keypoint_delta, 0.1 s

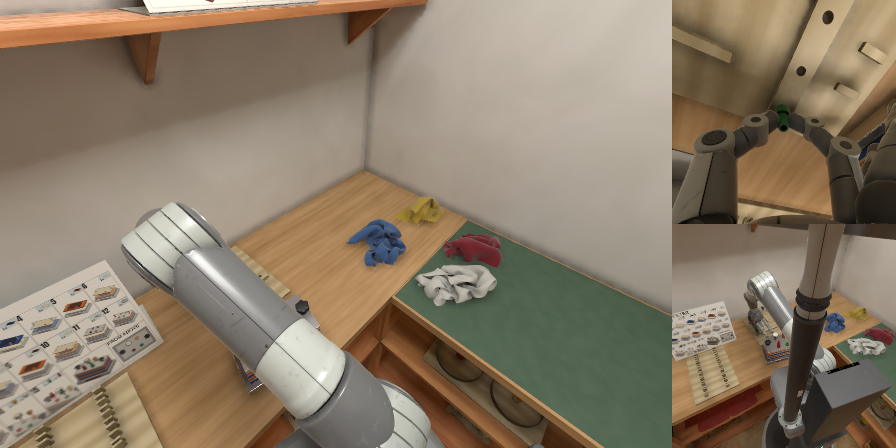R -395 794 523, 7 100 -3, 94 -8 -33, 7, tips 0 -18 175, 30 119 162, 0 13 177, -30 119 162. Base. Head -35 41. Camera 1719, 0 66 75, 100 0 0

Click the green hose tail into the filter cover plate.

R500494500508500498494502502t500518492i500492506m500474486r500492506
